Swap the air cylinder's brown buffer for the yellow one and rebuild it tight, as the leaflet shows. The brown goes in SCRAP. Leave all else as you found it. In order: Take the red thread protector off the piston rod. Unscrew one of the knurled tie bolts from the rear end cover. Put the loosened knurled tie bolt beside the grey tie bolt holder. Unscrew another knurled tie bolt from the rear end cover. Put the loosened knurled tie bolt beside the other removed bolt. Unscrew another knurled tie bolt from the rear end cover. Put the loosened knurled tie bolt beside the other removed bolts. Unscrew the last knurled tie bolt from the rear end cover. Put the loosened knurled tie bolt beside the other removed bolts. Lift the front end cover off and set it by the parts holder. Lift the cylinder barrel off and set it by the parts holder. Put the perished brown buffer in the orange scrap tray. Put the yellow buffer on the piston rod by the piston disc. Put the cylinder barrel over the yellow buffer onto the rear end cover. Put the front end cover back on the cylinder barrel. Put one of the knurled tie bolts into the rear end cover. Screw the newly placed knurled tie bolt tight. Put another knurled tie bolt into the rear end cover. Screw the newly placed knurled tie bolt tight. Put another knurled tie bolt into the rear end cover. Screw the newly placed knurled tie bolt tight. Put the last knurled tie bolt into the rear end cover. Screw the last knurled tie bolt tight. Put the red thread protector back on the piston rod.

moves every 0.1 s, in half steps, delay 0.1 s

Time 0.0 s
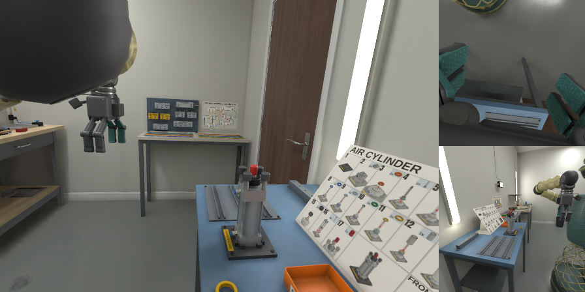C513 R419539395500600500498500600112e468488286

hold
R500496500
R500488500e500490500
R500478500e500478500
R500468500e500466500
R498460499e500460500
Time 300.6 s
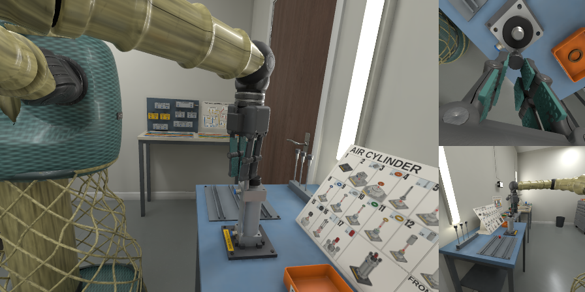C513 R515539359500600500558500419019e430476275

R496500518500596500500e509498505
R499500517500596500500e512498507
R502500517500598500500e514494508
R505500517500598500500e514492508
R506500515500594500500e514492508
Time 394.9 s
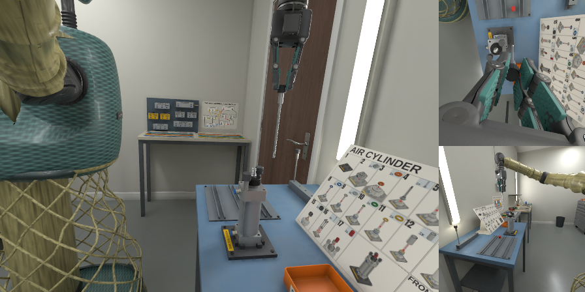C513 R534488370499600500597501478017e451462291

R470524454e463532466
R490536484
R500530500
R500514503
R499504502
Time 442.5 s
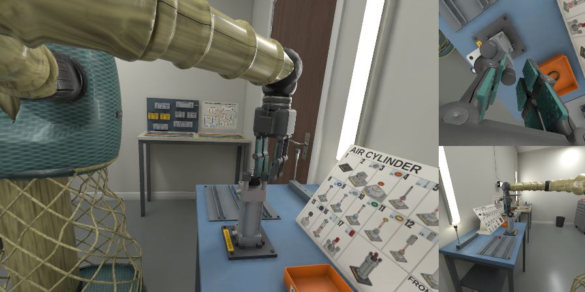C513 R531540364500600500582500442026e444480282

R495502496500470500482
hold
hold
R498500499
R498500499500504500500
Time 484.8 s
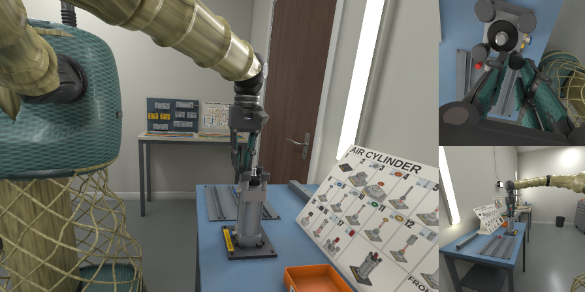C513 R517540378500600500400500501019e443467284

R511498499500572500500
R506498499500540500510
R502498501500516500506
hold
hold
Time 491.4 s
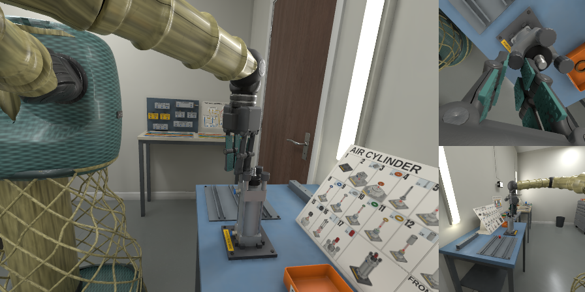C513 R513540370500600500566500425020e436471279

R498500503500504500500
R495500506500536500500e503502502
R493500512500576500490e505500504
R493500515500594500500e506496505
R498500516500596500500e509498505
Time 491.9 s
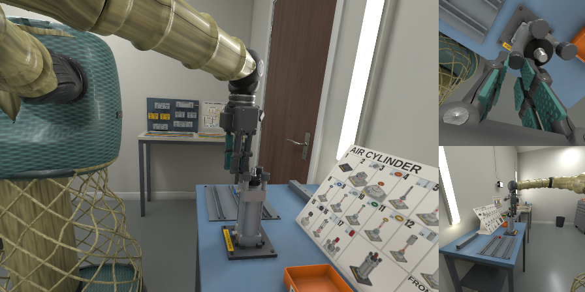C513 R512540372500600500525500403019e437471280

R500500516500596500500
R503500515500598500500
R505500517500598500500
R507500513500600500500
R510500513500602500500
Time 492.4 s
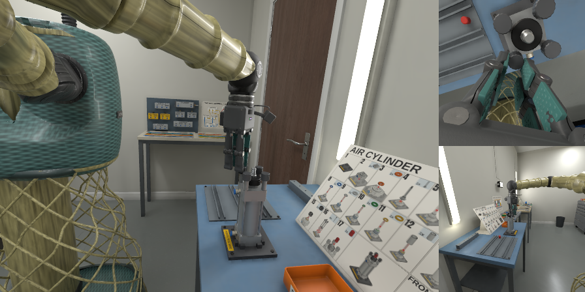C513 R513540376500600500445501417019e440469281

R513500510500602500500e516494512
R514500508500602500500e512498507
R513500506500602500500e513492510
R514500501500602500500e509494507
R516500500500600500500
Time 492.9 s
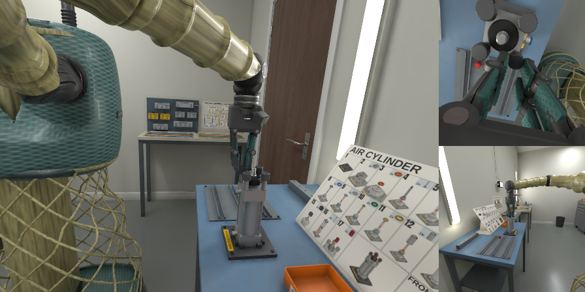C513 R517540378500600500400500508019e444467284

R511500499500574500500
R506500499500542500510
R503500500500518500506
hold
hold
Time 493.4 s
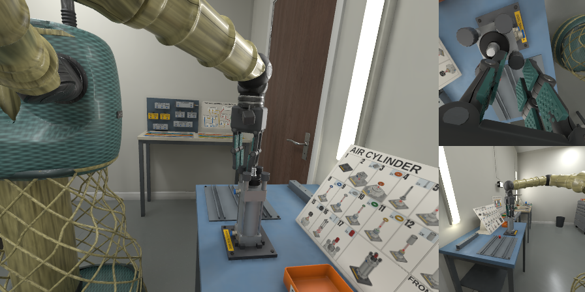C513 R519540377500600500411500545025e444466285

hold
hold
R492500504500456500500
R485500506500410500500
R482498504500396500500
R482498501500398500500e492510494
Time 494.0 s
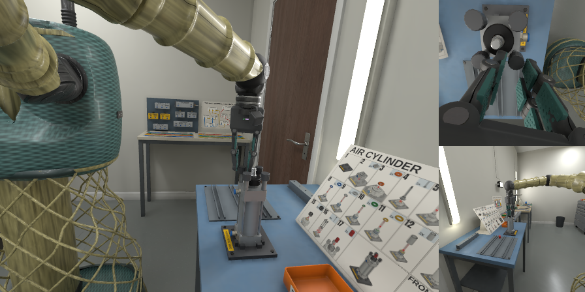C513 R517540378500600500400500503025e444466285

R484498498500398500500e492514494
R487500494500398500500e489512491
R489500491500398500500e487510490
R490500490500400500500e487510490
R491500488500402500500e486512489
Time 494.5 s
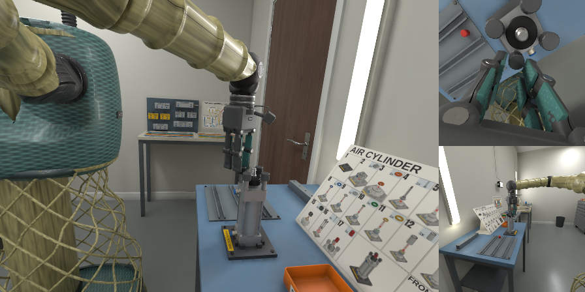C513 R513540376500600500448500415025e440469282

R494498488500400500500
R498498486500402500500
R500498487500402500500
R503498487500402500500
R504498488500408500500
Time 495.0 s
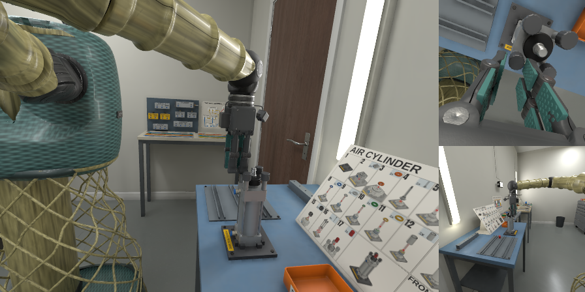C513 R512540372500600501529500404025e437471280

R503500492500434500500
R502500497500466500486
R500500500500486500500
hold
hold
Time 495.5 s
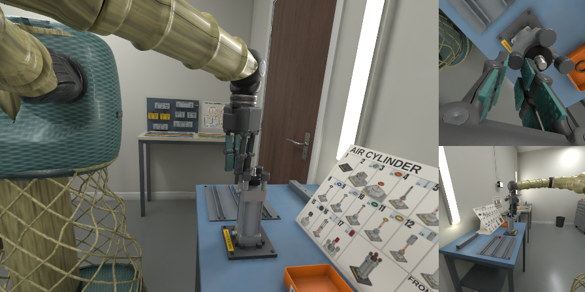C513 R513540370500600501566501425019e436472279

R498500503498506499500
R497500508498540499500e503500502
R493500512500578500500e505500504
R495500516500598500500e508500503
R496500518500600500500
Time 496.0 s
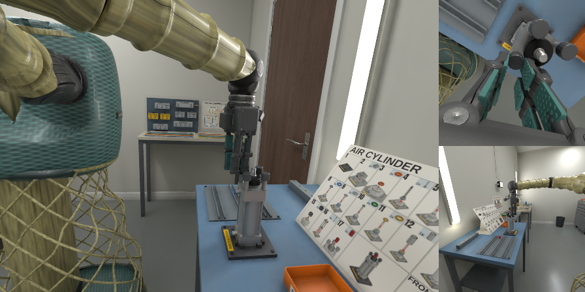C513 R512540372500600500533500406020e437472279

R499500517500600500500
R502498517502602501500
R503498515502600501500
R506498515500600500500
R510500513500604500500e514496508
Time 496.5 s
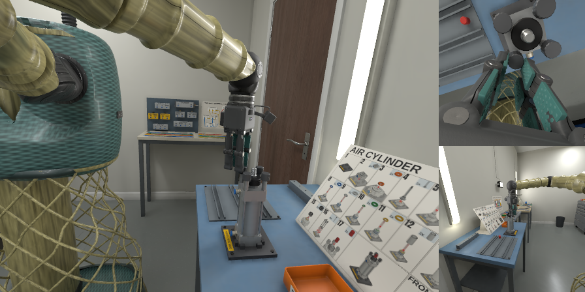C513 R513540376500600500444500417020e440469282

R514500511500606500500
R515500507500606500500
R513500506500602497500
R512500504498604499500
R514498501500600500500e508496506
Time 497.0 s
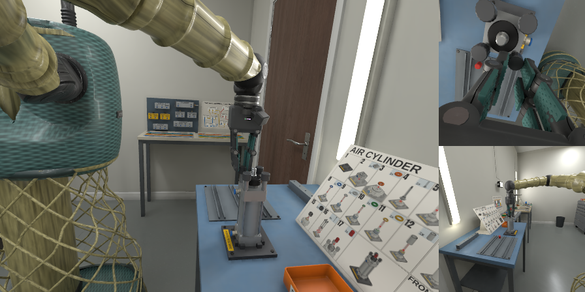C513 R517540378500600500400500499020e443466284

R511498499500574500500
R504498498500542500510
R501498498500520500506
hold
R499500502498502499500
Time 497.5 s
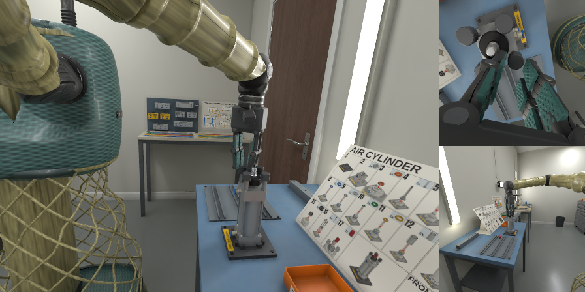C513 R519540377500600500411500545026e445465285

hold
hold
hold
R493498505500456500500
R485498506500410500500
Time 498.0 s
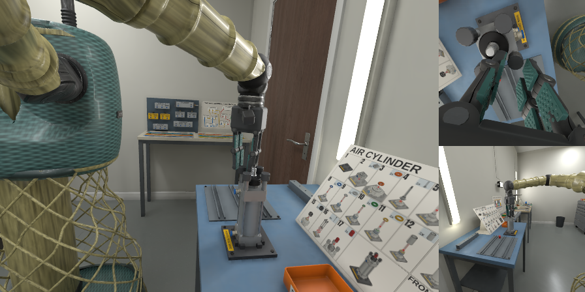C513 R518540378500600500406500533026e444465285

R483500502500398500500
R484500500500400500500
R485500496502400501500e489514491
R487498494500398500500e489516491
R486498492500398500500e487514490
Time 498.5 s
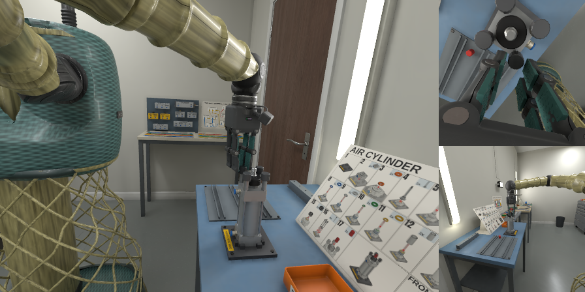C513 R514540377500600500414500449026e442467283

R487498490500400500500e486514489
R491500488500400500500
R497500488500402500500
R498500486500404500500
R500498487499402502500
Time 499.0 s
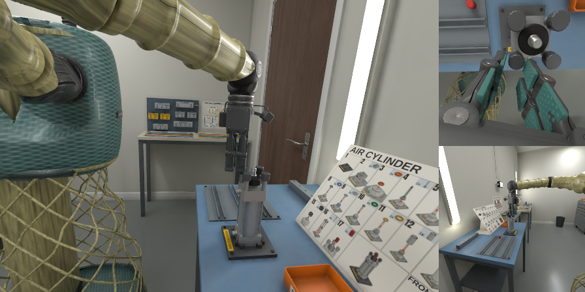C513 R512540374500600500491500400026e439470281

R501498488499404502500
R511500493500402500500
R518500499500400500500e509504505
R519500508500402500500e517504508
R516500512500408500500
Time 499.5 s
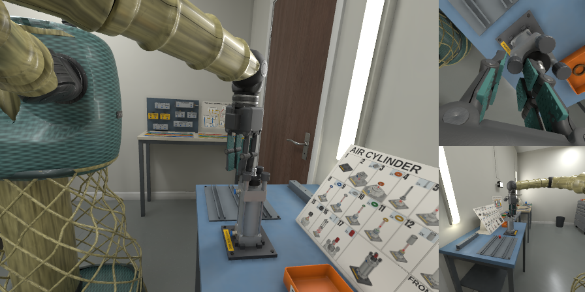C513 R515540372500600500575500434026e438471280

R510500510500434500500
R504500508500466500482
R501500506500486500500
hold
hold
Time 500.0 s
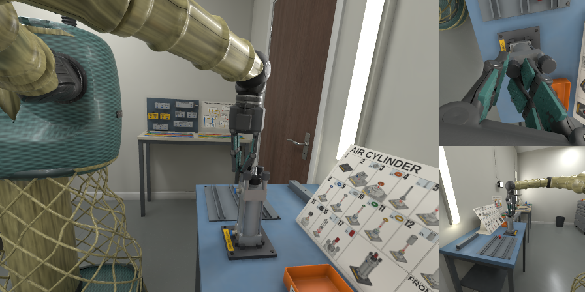C513 R517540373500600500595500469020e441471282

R500500503500502500500
R500500503500526500500
R500500503500558500500
R502500504501580498500
R502500504501586498500
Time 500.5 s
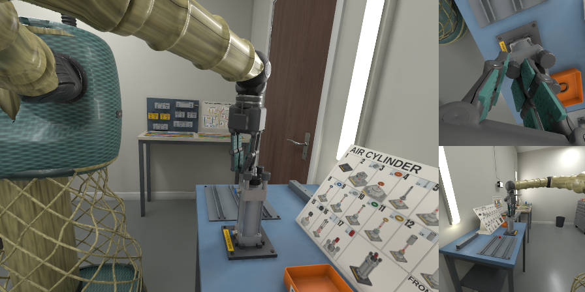C513 R517540373499600500583500445019e441470282

R500500503500566500500
R499498502498540499500
R500498503498520499500
hold
hold
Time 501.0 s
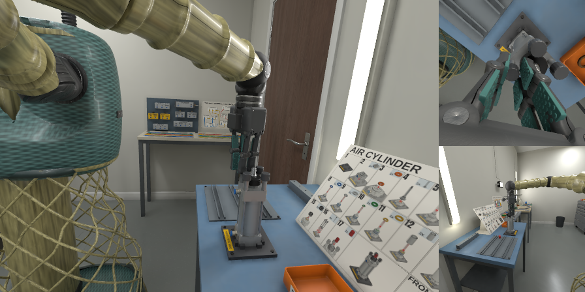C513 R517540373500600500554500416017e441469282

R500498503500504500510
R499498502500504500509
hold
hold
R500494500
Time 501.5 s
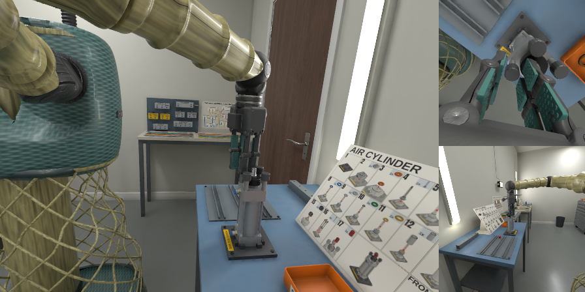C513 R517540373500600500553500415026e441469282

R500476500
R504460508500500500503
R514456524e519484515
R527468547500500500504e540480529
R541498568
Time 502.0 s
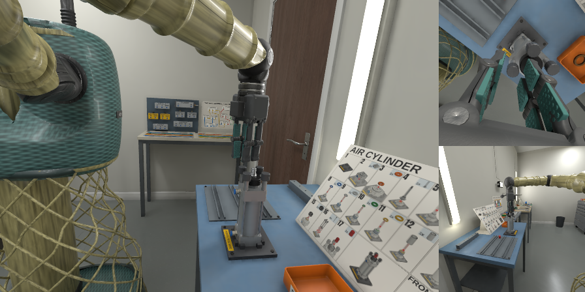C513 R519532377500600500553500415032e442467284

R551524581500500500505
R553540585
R548548578500500500503
R538564565
R530582549
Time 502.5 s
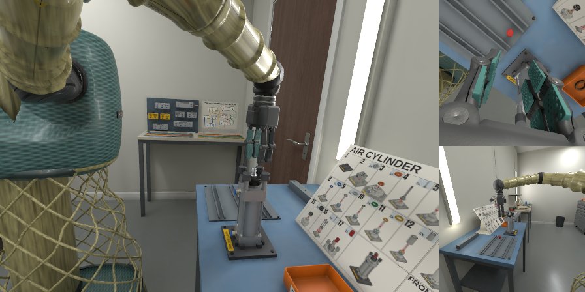C513 R533542399499600499553500415042e466461303

R516598528e536536526
R505604509e521544509
R500600500
R498590499
R499568502
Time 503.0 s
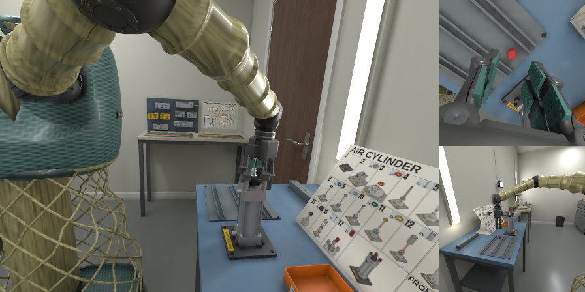C513 R536566402499600500553500415042e473469308

R499544502501498498500
R497520500
R497508500
hold
hold
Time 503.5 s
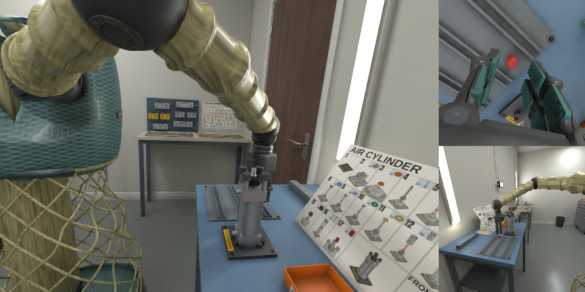C513 R535575402500600500553500416042e475473310

hold
R500512500
R500526500
R500536500
R500536500
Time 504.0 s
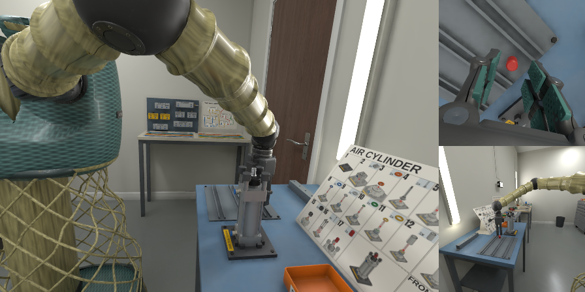C513 R535579402500600500554500416042e475475310

R500528500
R499518502
R499508502
hold
R500498500500502500466
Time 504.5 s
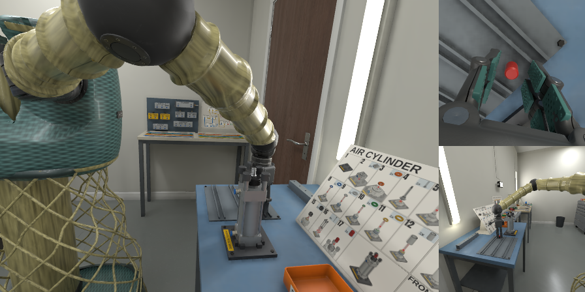C513 R535585402500600500553500416042e476477311

hold
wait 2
R499500502
hold
hold
R499486502
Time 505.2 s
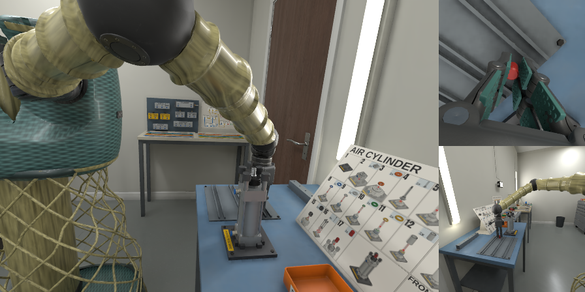C513 R535585402500600500553500415014e476477311

R499468502e492494491
R500444500
R500426500
R502408501
R499400502
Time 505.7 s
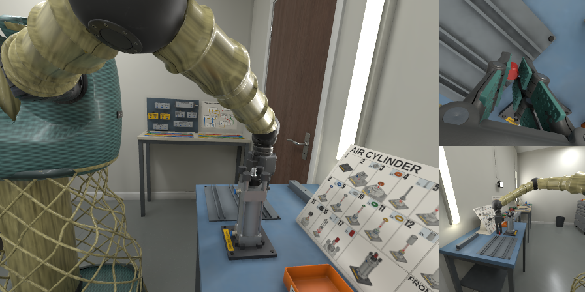C513 R536573402500600500553500415014e474473309

R497398498
R496400489e477468484
R493406474e467476471
R485414458e457478464
R477426439e443488450
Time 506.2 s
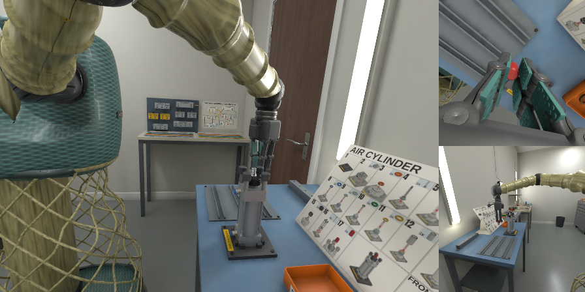C513 R535546399500600500553500415014e467463304

R473438425
R470448418
R469452417
R471456421
R475462429
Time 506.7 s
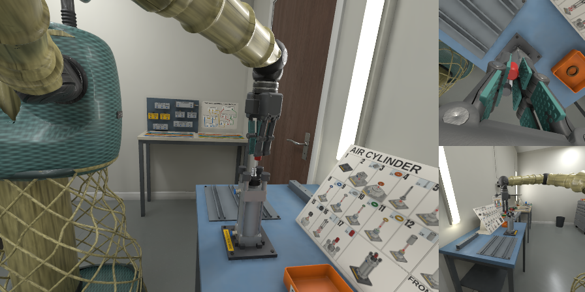C513 R527529379500600501553501415014e449463289

R482484452
R491508475
R499514492
R500508500
R499502502498500499500
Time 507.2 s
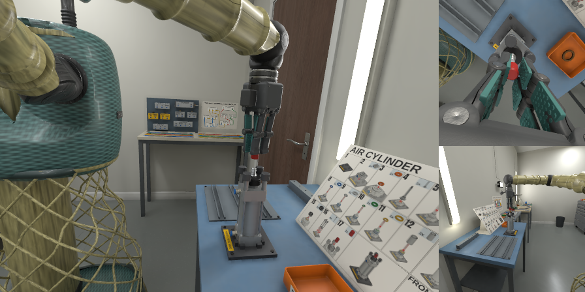C513 R523526368499600501553501415014e440466282

hold
hold
hold
R500512503
R500524503
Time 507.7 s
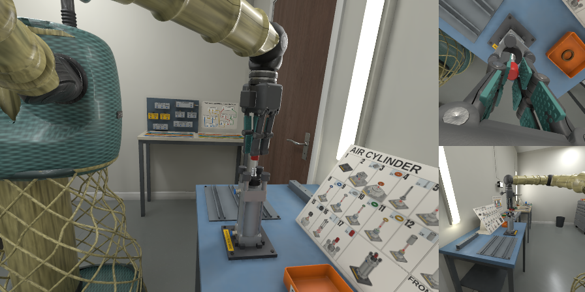C513 R523527368500600500553500415014e440466282

R500526503
R500520503
R500514503
R500512500
R500512500
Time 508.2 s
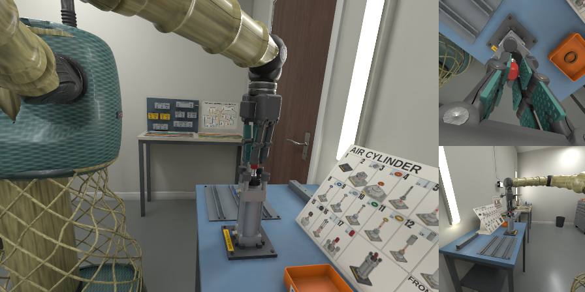C513 R523533368500600500553500415014e441467282

R499510502
hold
hold
R500500503
hold
hold
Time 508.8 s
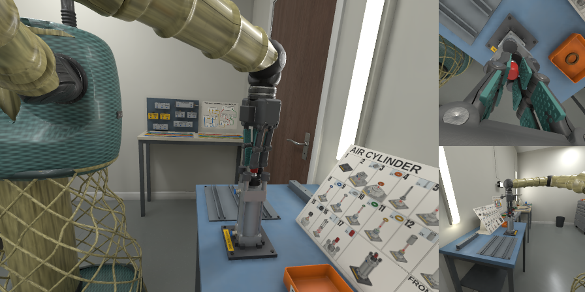C513 R523535368500600500553500415014e441468282

hold
R499506502
R499512502500500500516
R499510502
hold
hold
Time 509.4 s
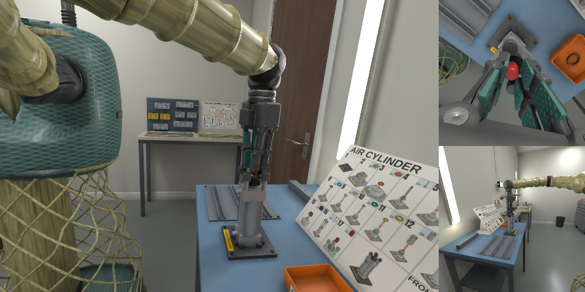C513 R523537368500600500553500415028e441468282

R497496500
R497484500
R496474499500500500482
R488480493
R479490488
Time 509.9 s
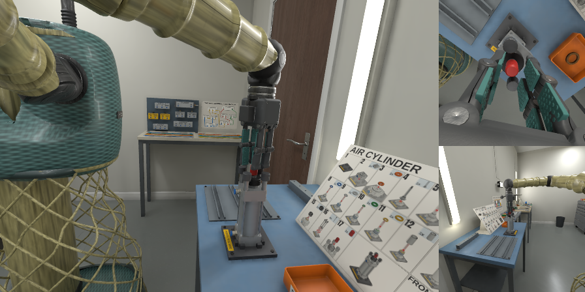C513 R523534368500600500553500415025e440468282

R483498492
hold
hold
R500500503500500500488
Re500510497
